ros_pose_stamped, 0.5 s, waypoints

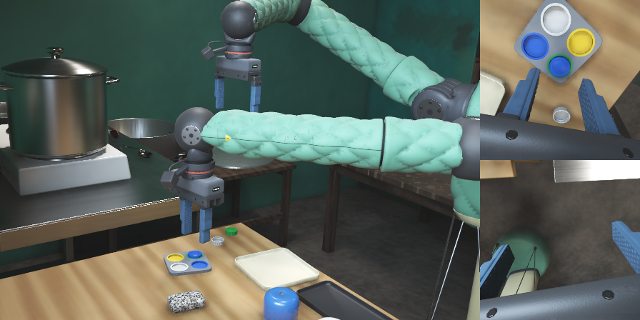R 620 -522 253, 0 0 -100, 0 -100 0, 110. L 892 -350 58, 0 0 -100, 0 -100 0, 44. Camera 1543 401 507, -69 -67 -29, -71 71 4
right_pose: {position: {x: 0.6198, y: -0.5216, z: 0.2529}, orientation: {x: -1.000, y: 0.000, z: 0.001, w: 0.001}}
right_gripper: {position: 0.1100}
left_pose: {position: {x: 0.8924, y: -0.3504, z: 0.0582}, orientation: {x: -1.000, y: 0.000, z: -0.001, w: 0.001}}
left_gripper: {position: 0.0445}

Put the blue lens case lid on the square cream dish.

right_pose: {position: {x: 0.6203, y: -0.5212, z: 0.2528}, orientation: {x: -1.000, y: 0.000, z: 0.000, w: 0.000}}
left_pose: {position: {x: 0.8931, y: -0.3501, z: 0.0197}, orientation: {x: -1.000, y: 0.000, z: 0.000, w: -0.003}}
